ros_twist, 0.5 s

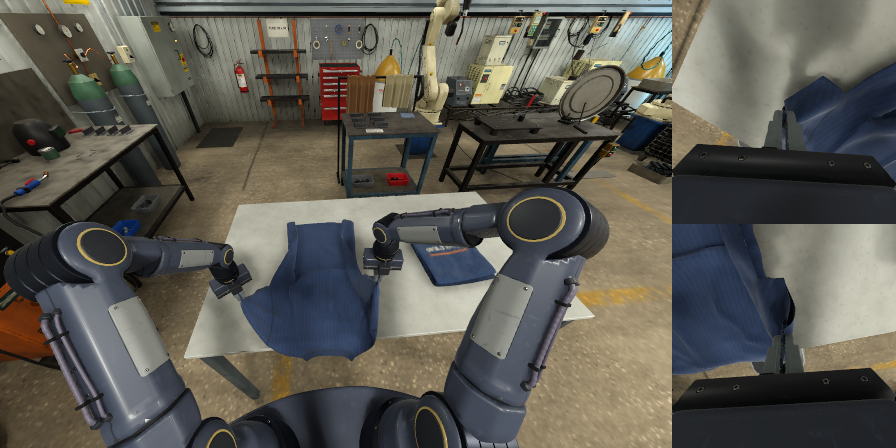R 457 -188 981, 1 0 -100, -14 -99 0, 4. L 486 281 895, 0 0 -100, 56 -83 0, 4. Base. Camera 56 -8 1607, 73 -8 -68, -10 -99 0

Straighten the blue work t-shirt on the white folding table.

right_twist: {linear: {x: -0.024, y: -0.019, z: 0.042}, angular: {x: -0.01, y: 0.01, z: 0.00}}
right_gripper: {position: 0.006}
left_twist: {linear: {x: -0.058, y: 0.075, z: -0.060}, angular: {x: 0.01, y: 0.00, z: 0.34}}
left_gripper: {position: 0.005}
cmd_vel: {linear: {x: 0.000, y: 0.000}, angular: {z: 0.000}}
